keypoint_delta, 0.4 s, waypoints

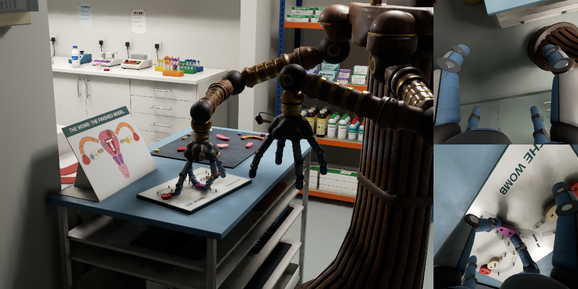R -52 736 1935, 0 100 0, -74 0 67, 36, tips 0 -28 178, 126 0 172, 0 28 178, -126 0 172. L 221 540 1534, 0 100 0, -16 0 99, 195, tips 0 110 179, 110 0 179, 0 -110 179, -110 0 179. Base. Camera 774, 0 29 96, 100 -1 0

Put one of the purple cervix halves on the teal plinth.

R500503500497501502504501496t500500500i500500500m499499499r500500500 L500500500497500500503500501 B501500500
